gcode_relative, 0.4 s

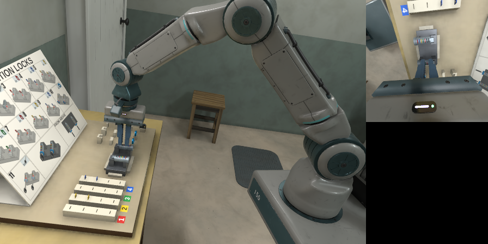R 551 -264 915, 0 0 -100, 98 -21 0, 9. Base. Camera 572 464 1390, -23 -85 -47, -97 19 14

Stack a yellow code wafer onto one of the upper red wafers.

G91 G1 X30.5 Y65.0 Z0.0 A0.0 B0.0 C0.0 S9.5
